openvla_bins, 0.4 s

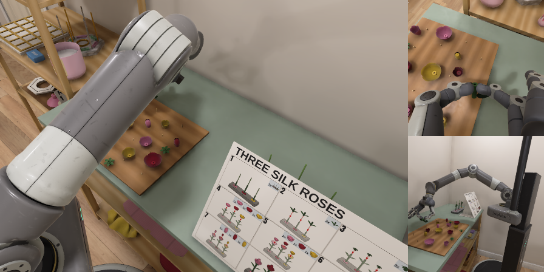R -197 -172 1051, -53 38 76, 36 -71 60, 4, tips 0 -16 158, 30 109 169, 0 10 161, -30 115 165. Camera 764, 3 -67 -74

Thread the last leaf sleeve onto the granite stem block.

118 145 127 138 100 143 0 128 128 128 128 128 128 128 128 128 128 128 128
